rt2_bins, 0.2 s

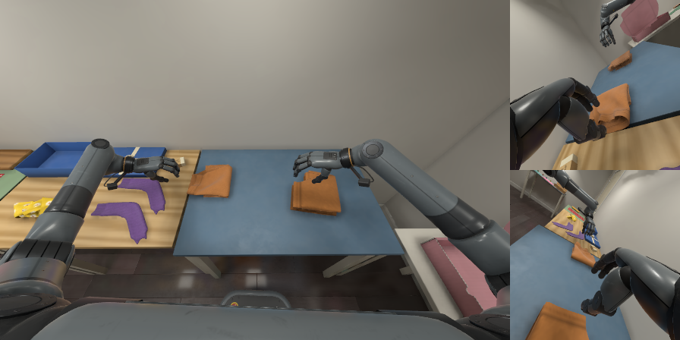R 517 -171 967, 8 29 -95, 27 91 30, 57, tips 17 10 123, 27 84 125, 6 84 124, -16 84 121. L 557 375 890, 14 -40 -91, -32 85 -42, 39, tips 17 -19 123, 26 -75 125, 6 -75 125, -15 -75 121. Base. Head 2 50. Camera 127 3 1460, 64 2 -77, 3 -100 0

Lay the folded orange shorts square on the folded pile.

0 136 151 131 123 128 135 101 128 128 128 128 128 128 128 128 128 128 129 128 128 128 128 128 128 128 151 128 128 128 128 128 128 128 128 128 128 128 128 128 128 128 128 128
